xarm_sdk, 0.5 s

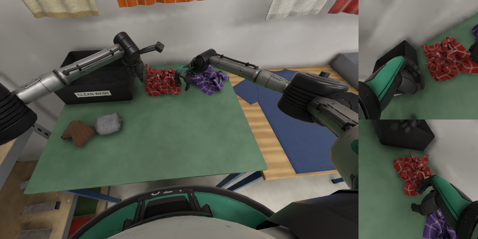R 621 -112 920, 0 0 -100, 82 57 0, 36, tips 15 22 124, 24 72 126, 6 72 125, -10 40 66, -21 39 60. L 629 81 995, 0 0 -100, -99 -16 0, 23, tips 15 -28 125, 21 -66 125, 4 -66 125, -12 -67 121, -28 -69 109. Base. Head -9 54. Camera 81 -11 1423, 56 -9 -83, -15 -99 0
right.set_servo_cartesian([621.0, -112.1, 920.0, -179.9, 0.2, 124.6])
right.set_gripper_position(315)
right.move_thumb(14.8, 21.6, 124.4)
right.move_index(23.7, 72.5, 125.5)
right.move_middle(6.1, 71.9, 125.2)
right.move_ring(-9.5, 39.8, 66.0)
right.move_little(-21.4, 39.4, 59.8)
left.set_servo_cartesian([629.2, 80.9, 994.6, 180.0, 0.0, -81.0])
left.set_gripper_position(207)
left.move_thumb(15.3, -27.6, 124.6)
left.move_index(21.1, -65.9, 125.0)
left.move_middle(3.9, -66.2, 125.2)
left.move_ring(-12.3, -66.8, 121.2)
left.move_little(-27.9, -68.7, 109.3)
base.move(0.0, 0.0, 0.0)
head.move(-8.6, 54.4)

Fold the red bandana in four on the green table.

right.set_servo_cartesian([634.0, -94.1, 918.0, -180.2, 0.4, 117.2])
right.set_gripper_position(300)
right.move_thumb(14.8, 22.6, 124.4)
right.move_index(23.7, 71.6, 125.5)
right.move_middle(6.1, 71.5, 125.2)
right.move_ring(-9.5, 39.8, 65.9)
right.move_little(-21.3, 39.4, 59.8)
left.set_servo_cartesian([629.2, 81.2, 994.6, 179.9, 0.0, -81.1])
left.set_gripper_position(211)
left.move_thumb(15.4, -27.3, 124.7)
left.move_index(21.1, -66.1, 125.1)
left.move_middle(3.9, -66.4, 125.3)
left.move_ring(-12.3, -67.1, 121.3)
left.move_little(-27.8, -68.6, 109.3)
base.move(0.2, -0.1, 0.0)
